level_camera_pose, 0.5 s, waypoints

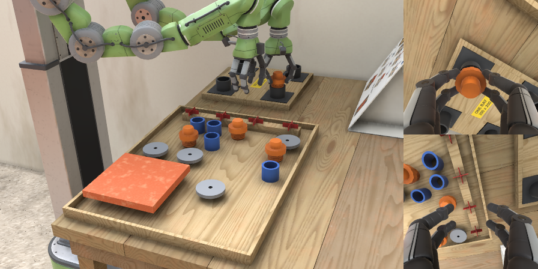R 115 561 1412, 0 100 -1, 60 0 80, 61, tips 19 -38 147, 18 38 147, -18 38 147, -18 -38 147. L 233 625 1615, 0 100 0, -100 0 -3, 39, tips 19 28 146, 18 -28 146, -18 -28 146, -18 28 146. Base. Camera 1515, -2 46 89, 100 5 0
R529640603500600499560500580061t500500500i500500500m500500500r500500500 L558656654500600500400500497039t500500500i500500500m500500500r500500500 B500500500

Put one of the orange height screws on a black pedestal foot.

R529640603500600500559500581061i500501500 L558657654501600500432501574025t499488497i503518495m503518495r503482495 B501500500
